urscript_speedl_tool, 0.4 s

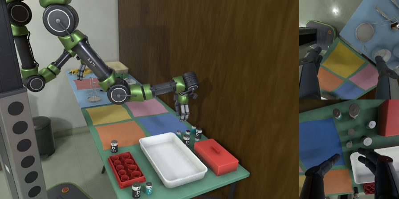R 183 580 1108, 0 100 0, 32 0 -95, 42, tips 0 -30 145, 12 29 147, -12 29 147. L -412 496 1520, 0 100 0, 52 0 85, 126, tips 0 75 145, 12 -74 147, -12 -74 147. Base. Camera 1523, 1 40 92, 100 -3 0

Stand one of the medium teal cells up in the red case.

speedl(in_tool([-0.002, -0.001, 0.041, 0.00, 0.00, 0.00]), a=5) # right
rq_move(187) # right
set_thumb([0.000, 0.011, -0.002]) # right
set_index([0.000, -0.010, -0.001]) # right
set_middle([0.000, -0.010, -0.001]) # right
speedl(in_tool([0.000, 0.000, 0.000, 0.00, 0.00, 0.00]), a=5) # left
rq_move(0) # left
set_thumb([0.000, 0.000, 0.000]) # left
set_index([0.000, 0.000, 0.000]) # left
set_middle([0.000, 0.000, 0.000]) # left
set_base([0.000, 0.000, 0.000])
